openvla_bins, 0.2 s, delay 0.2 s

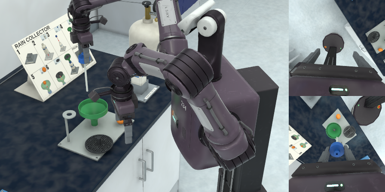R -236 -153 1895, 1 82 57, 43 51 -75, 46. L -65 100 1505, 1 82 57, -29 -54 79, 110. Base. Camera 1319, -1 -82 -57

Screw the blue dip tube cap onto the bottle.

150 110 154 128 117 119 88 128 128 128 128 128 128 255 128 128 128
